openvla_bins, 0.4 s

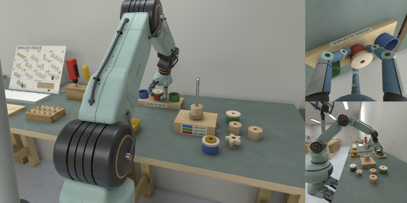R 36 -35 1085, -13 71 69, -40 -68 62, 47, tips 0 -24 147, 31 16 148, -32 17 148. Base. Camera 458, -5 -92 -40

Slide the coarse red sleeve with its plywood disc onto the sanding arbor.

128 128 128 128 128 128 58 128 129 128 129 129 128 128 128 128 128 128 128
